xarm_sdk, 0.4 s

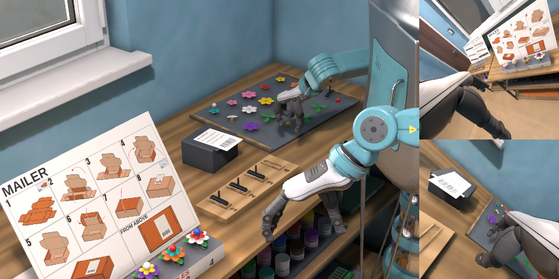R 256 -351 86, 0 0 -100, 55 -84 0, 29, tips 15 16 124, 15 77 126, 6 43 74. L 409 387 293, 0 0 -100, -99 12 0, 96, tips 15 12 123, 21 -106 124, 4 -106 125. Base. Camera 654 1257 971, -9 -87 -49, -99 13 -4
right.set_servo_cartesian([256.5, -351.5, 85.7, -179.8, -0.2, 33.4])
right.set_gripper_position(260)
right.move_thumb(15.0, 15.8, 124.3)
right.move_index(15.1, 77.0, 125.6)
right.move_middle(6.2, 43.4, 73.9)
left.set_servo_cartesian([408.5, 387.4, 293.4, -179.9, 0.3, -96.8])
left.set_gripper_position(850)
left.move_thumb(15.2, 12.0, 123.1)
left.move_index(21.2, -105.7, 124.2)
left.move_middle(4.1, -106.2, 125.3)
base.move(0.0, 0.0, 0.0)

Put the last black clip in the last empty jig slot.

right.set_servo_cartesian([193.1, -431.9, 83.1, -180.0, 0.2, 27.1])
right.set_gripper_position(262)
right.move_thumb(15.6, 16.6, 124.3)
right.move_index(15.1, 77.7, 125.6)
right.move_middle(6.2, 43.5, 73.6)
left.set_servo_cartesian([408.5, 387.3, 293.5, -180.0, 0.3, -96.8])
base.move(0.1, 0.1, 0.0)
